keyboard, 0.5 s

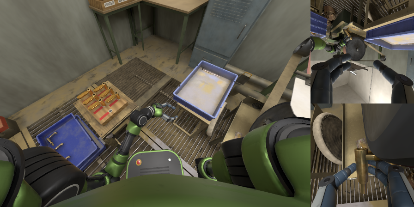R 643 792 149, 40 80 44, 74 0 -67, 20, tips 0 -19 145, 12 18 146, -12 18 146. L 118 592 300, 94 35 1, -2 3 100, 51, tips 0 35 146, 12 -34 146, -12 -34 147. Base. Head -4 58. Camera 1284, 0 85 53, 100 0 0

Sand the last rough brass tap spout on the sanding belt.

R> x15
